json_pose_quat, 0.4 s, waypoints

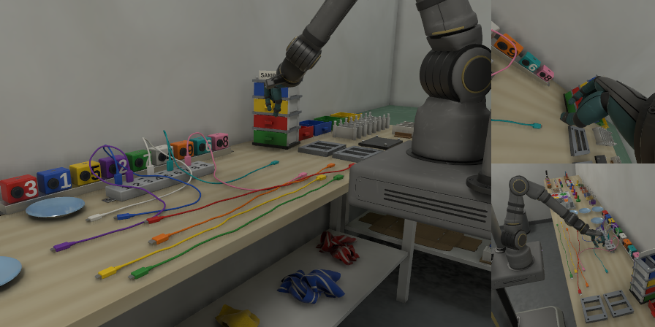R 507 -30 163, 22 -24 -95, 87 -40 30, 11, tips 13 23 104, 13 57 106, 5 37 62. Base. Camera -166 884 326, 62 -74 -26, -77 -64 0
{"arm": {"position": [0.507, -0.030, 0.163], "rotation": [0.163, 0.835, 0.524, 0.027], "gripper": 0.011, "thumb": [0.013, 0.023, 0.104], "index": [0.013, 0.057, 0.106], "middle": [0.005, 0.037, 0.062]}, "base": [0.000, 0.000, 0.000]}

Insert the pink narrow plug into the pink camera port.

{"arm": {"position": [0.491, -0.027, 0.168], "rotation": [0.091, 0.950, 0.298, 0.016], "gripper": 0.012, "thumb": [0.012, 0.022, 0.104]}}
